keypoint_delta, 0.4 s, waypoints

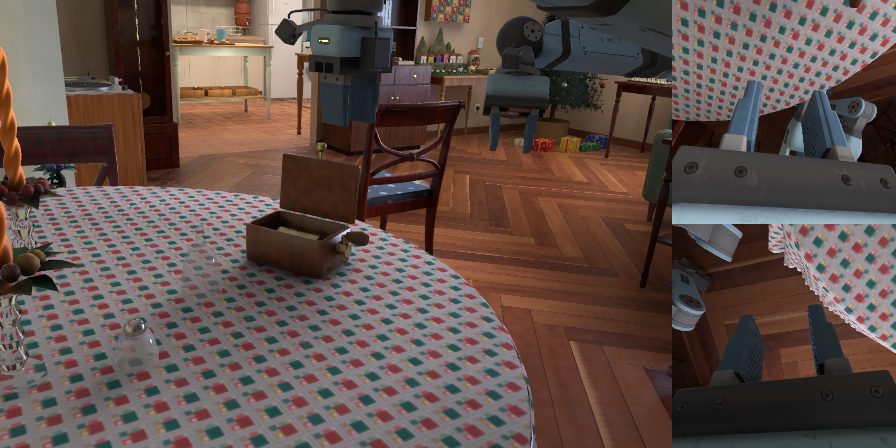R 286 166 915, -10 88 -47, -98 1 21, 41. L 21 106 735, 0 100 0, 71 0 71, 38. Camera 1142, 1 33 95, 100 -4 0

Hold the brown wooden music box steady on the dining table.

R482589516404462460440461497 L454562565489500496511500503
